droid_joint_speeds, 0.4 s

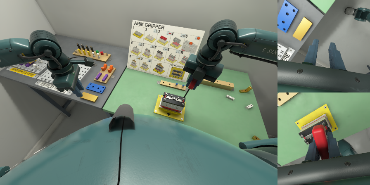R joints 85 66 -86 125 -93 91 99, 367 -261 198, 0 -1 -100, -65 -76 1, 17. L joints 91 54 -97 118 -92 85 -26, 398 211 182, 0 0 -100, -100 -1 0, 24. Torso joints 492. Base. Head -6 55. Camera 101 -8 559, 57 -6 -82, -11 -99 0

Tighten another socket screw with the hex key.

[0.11, -0.04, 0.13, 0.00, 0.15, 0.15, -0.69, 1.00, 0.00, 0.00, 0.00, 0.00, 0.00, 0.00, 0.00, 0.78, 0.000, 0.000, 0.000, 0.000, 0.00, 0.00]
